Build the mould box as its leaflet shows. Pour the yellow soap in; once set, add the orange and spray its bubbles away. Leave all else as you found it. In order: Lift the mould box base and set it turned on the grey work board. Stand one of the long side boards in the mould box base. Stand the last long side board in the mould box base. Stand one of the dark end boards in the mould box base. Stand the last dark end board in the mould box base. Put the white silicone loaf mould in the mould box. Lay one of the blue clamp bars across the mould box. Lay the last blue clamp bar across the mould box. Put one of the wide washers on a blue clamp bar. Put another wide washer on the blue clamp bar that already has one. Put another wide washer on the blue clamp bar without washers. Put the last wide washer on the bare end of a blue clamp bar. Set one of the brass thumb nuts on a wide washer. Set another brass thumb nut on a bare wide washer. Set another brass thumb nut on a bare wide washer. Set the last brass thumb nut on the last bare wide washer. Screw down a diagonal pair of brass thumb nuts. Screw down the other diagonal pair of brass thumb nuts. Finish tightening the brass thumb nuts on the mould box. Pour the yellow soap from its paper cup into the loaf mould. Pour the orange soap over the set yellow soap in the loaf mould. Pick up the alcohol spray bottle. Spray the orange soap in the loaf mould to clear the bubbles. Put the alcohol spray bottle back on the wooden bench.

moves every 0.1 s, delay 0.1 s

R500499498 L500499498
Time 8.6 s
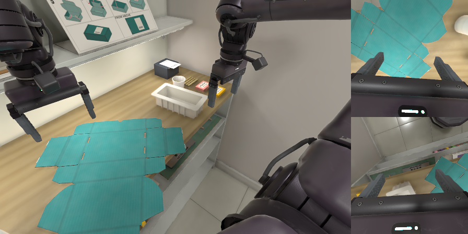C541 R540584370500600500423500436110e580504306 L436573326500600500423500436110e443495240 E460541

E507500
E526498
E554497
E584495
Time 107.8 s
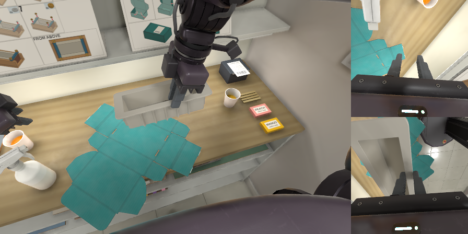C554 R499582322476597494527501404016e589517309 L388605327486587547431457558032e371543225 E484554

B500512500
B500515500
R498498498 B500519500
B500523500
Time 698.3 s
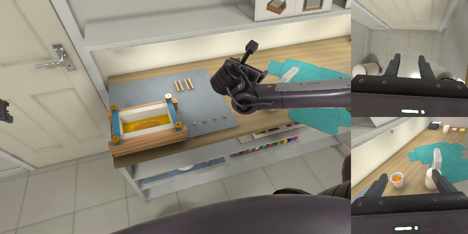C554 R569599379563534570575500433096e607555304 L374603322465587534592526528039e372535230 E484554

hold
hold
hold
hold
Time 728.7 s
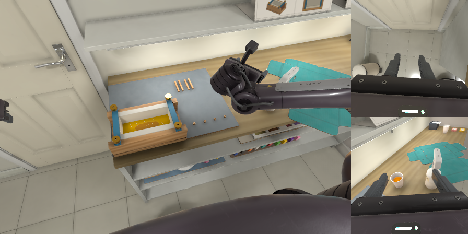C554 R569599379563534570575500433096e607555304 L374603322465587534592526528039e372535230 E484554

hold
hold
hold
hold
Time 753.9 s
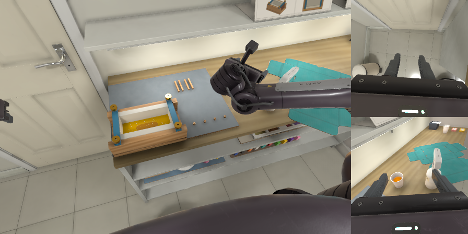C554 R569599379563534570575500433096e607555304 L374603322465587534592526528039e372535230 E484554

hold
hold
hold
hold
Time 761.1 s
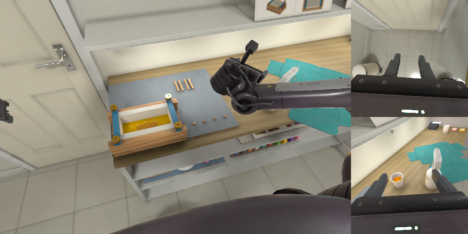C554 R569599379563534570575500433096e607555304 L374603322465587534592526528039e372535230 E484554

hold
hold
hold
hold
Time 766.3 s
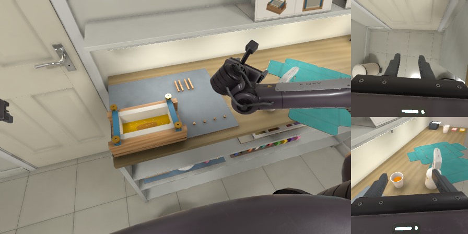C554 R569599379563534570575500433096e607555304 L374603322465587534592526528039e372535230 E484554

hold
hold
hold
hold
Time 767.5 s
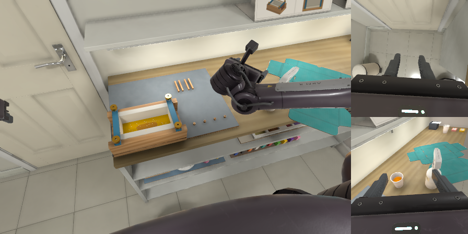C554 R569599379563534570575500433096e607555304 L374603322465587534592526528039e372535230 E484554

hold
hold
hold
hold
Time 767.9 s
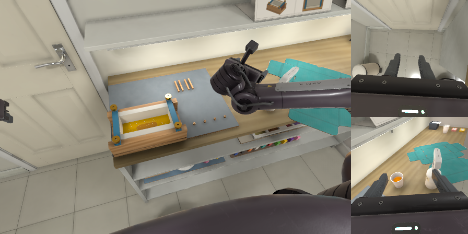C554 R569599379563534570575500433096e607555304 L374603322465587534592526528039e372535230 E484554

hold
hold
hold
hold
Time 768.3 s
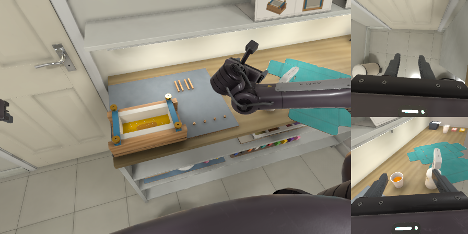C554 R569599379563534570575500433096e607555304 L374603322465587534592526528039e372535230 E484554

hold
hold
hold
hold
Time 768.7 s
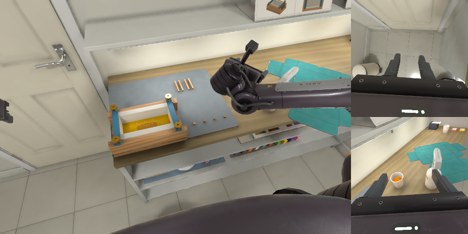C554 R569599379563534570575500433096e607555304 L374603322465587534592526528039e372535230 E484554

hold
hold
hold
hold
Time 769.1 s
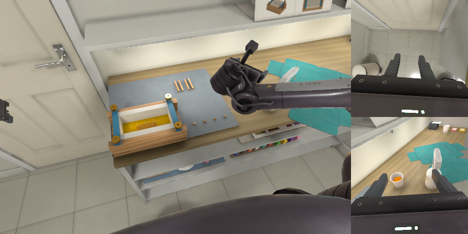C554 R569599379563534570575500433096e607555304 L374603322465587534592526528039e372535230 E484554

hold
hold
hold
hold
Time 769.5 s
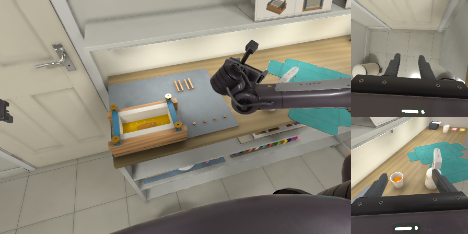C554 R569599379563534570575500433096e607555304 L374603322465587534592526528039e372535230 E484554

hold
hold
hold
hold
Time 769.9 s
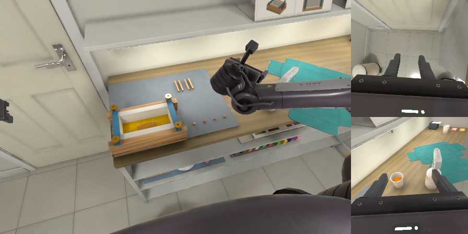C554 R569599379563534570575500433096e607555304 L374603322465587534592526528039e372535230 E484554

hold
hold
hold
hold
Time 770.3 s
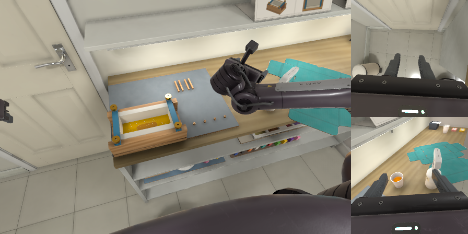C554 R569599379563534570575500433096e607555304 L374603322465587534592526528039e372535230 E484554

hold
hold
hold
hold
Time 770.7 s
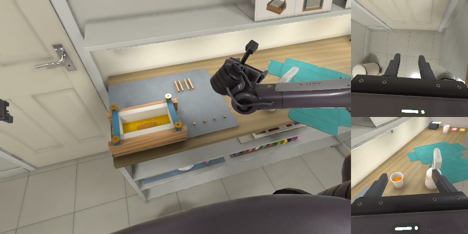C554 R569599379563534570575500433096e607555304 L374603322465587534592526528039e372535230 E484554

hold
hold
hold
hold
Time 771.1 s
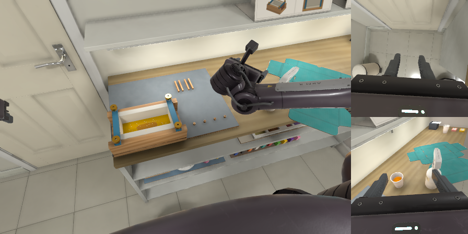C554 R569599379563534570575500433096e607555304 L374603322465587534592526528039e372535230 E484554

hold
hold
hold
hold
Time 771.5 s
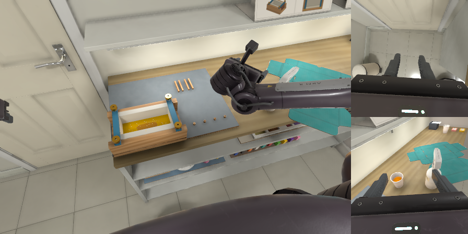C554 R569599379563534570575500433096e607555304 L374603322465587534592526528039e372535230 E484554

hold
hold
hold
hold
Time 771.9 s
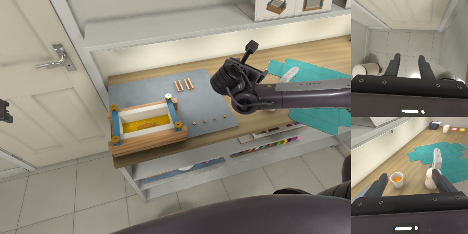C554 R569599379563534570575500433096e607555304 L374603322465587534592526528039e372535230 E484554

hold
hold
hold
hold
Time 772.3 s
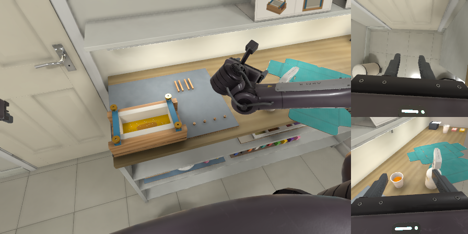C554 R569599379563534570575500433096e607555304 L374603322465587534592526528039e372535230 E484554

hold
hold
hold
hold
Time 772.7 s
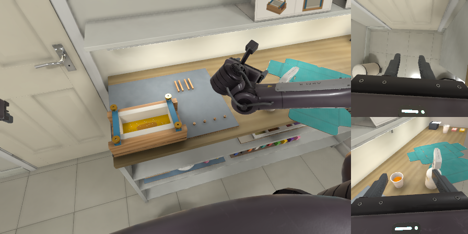C554 R569599379563534570575500433096e607555304 L374603322465587534592526528039e372535230 E484554

hold
hold
hold
hold
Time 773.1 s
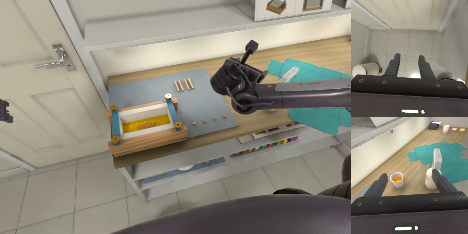C554 R569599379563534570575500433096e607555304 L374603322465587534592526528039e372535230 E484554

hold
hold
hold
hold
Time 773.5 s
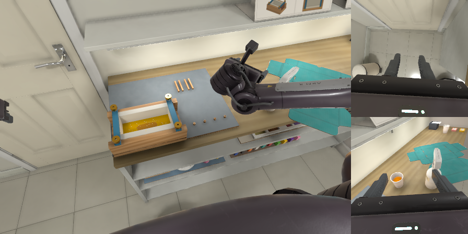C554 R569599379563534570575500433096e607555304 L374603322465587534592526528039e372535230 E484554

hold
hold
hold
hold
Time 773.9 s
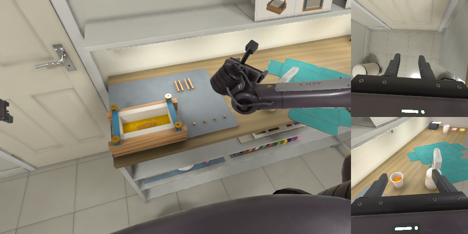C554 R569599379563534570575500433096e607555304 L374603322465587534592526528039e372535230 E484554

hold
hold
hold
hold
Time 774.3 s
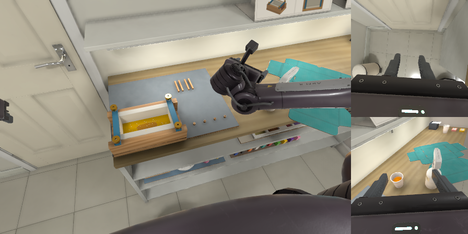C554 R569599379563534570575500433096e607555304 L374603322465587534592526528039e372535230 E484554

hold
hold
hold
hold
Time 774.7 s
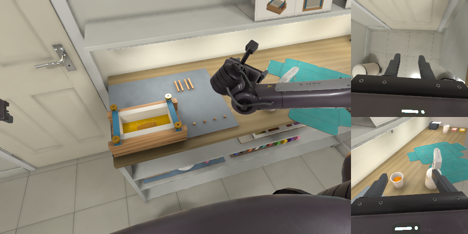C554 R569599379563534570575500433096e607555304 L374603322465587534592526528039e372535230 E484554

hold
hold
hold
hold
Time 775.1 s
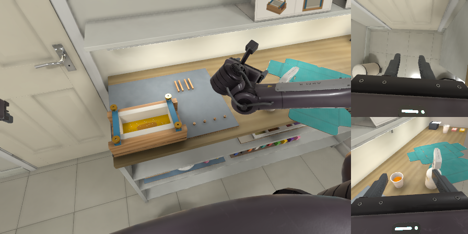C554 R569599379563534570575500433096e607555304 L374603322465587534592526528039e372535230 E484554

hold
hold
hold
hold
